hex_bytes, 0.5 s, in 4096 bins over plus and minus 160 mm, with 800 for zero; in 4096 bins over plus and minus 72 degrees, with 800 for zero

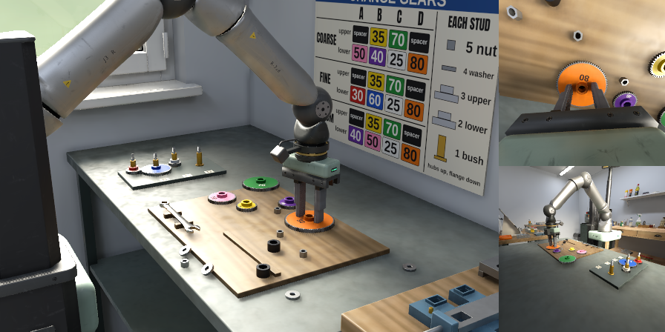R 117 475 1116, 0 100 0, -72 0 69, 36. Base. Camera 506, 0 32 95, 100 1 0

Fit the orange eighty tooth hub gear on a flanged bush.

7FE808755800800800FEE800800800
